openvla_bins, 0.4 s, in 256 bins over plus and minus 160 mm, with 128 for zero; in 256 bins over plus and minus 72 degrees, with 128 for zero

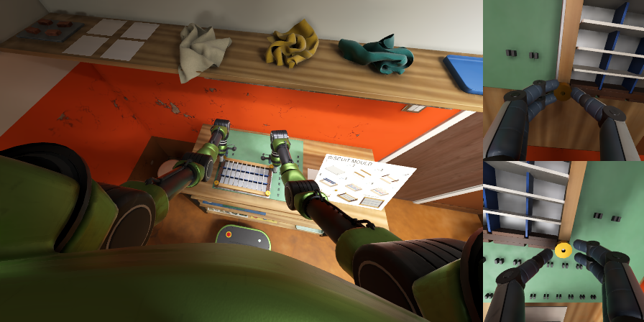R 190 28 995, -1 37 93, -7 -93 37, 31, tips 0 -25 145, 12 23 147, -12 24 147. L -112 -25 1032, 2 45 89, -18 88 -44, 17, tips 0 18 145, 12 -15 146, -12 -16 146. Base. Camera 1789, 0 -46 -89

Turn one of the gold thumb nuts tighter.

129 128 129 128 87 50 64 128 128 128 128 128 128 128 128 128 127 128 128 128 168 205 4 128 128 128 128 128 128 128 128 128 128 128 128
